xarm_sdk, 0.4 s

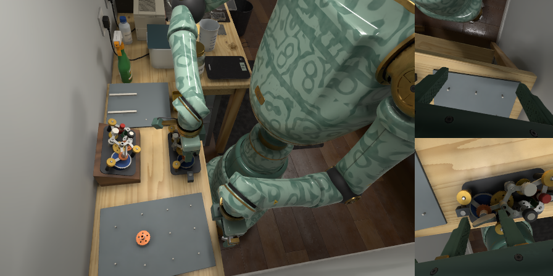R 357 52 99, 1 1 -100, -4 -100 -1, 46. L 298 278 92, 0 1 -100, 9 100 1, 110. Base. Camera 449 394 731, -22 -50 -84, -97 23 12
right.set_servo_cartesian([357.5, 52.0, 99.2, -179.3, -0.6, -2.2])
right.set_gripper_position(359)
left.set_servo_cartesian([297.9, 277.5, 91.9, 179.6, 0.2, 174.7])
left.set_gripper_position(850)
base.move(0.0, 0.0, 0.0)

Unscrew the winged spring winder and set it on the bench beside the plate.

right.set_servo_cartesian([357.5, 52.0, 99.1, -179.5, 0.3, -58.7])
left.set_servo_cartesian([297.9, 277.4, 91.9, 179.6, 0.2, 174.7])
base.move(-0.1, 0.0, 0.0)
